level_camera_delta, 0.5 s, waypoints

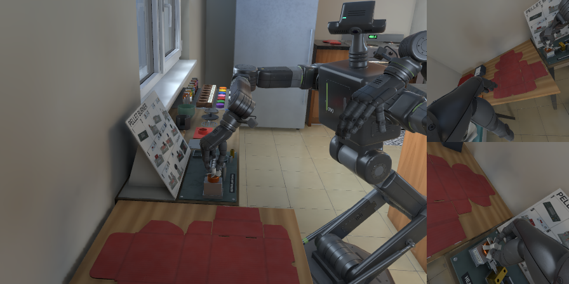R 12 525 1123, 1 100 1, -90 1 -44, 3, tips 16 35 124, 16 60 125, 7 45 63, -10 43 56, -22 42 51. L 364 296 865, 0 100 0, 96 0 28, 96, tips 15 12 123, 21 -106 124, 4 -106 125, -13 -107 122, -28 -104 102. Base. Camera 630, 1 36 93, 100 -2 0

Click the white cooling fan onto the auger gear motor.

R500506499500500500497t503523491i503477491m500500500r500499500l500500500 L500500500500500500500 B500500500
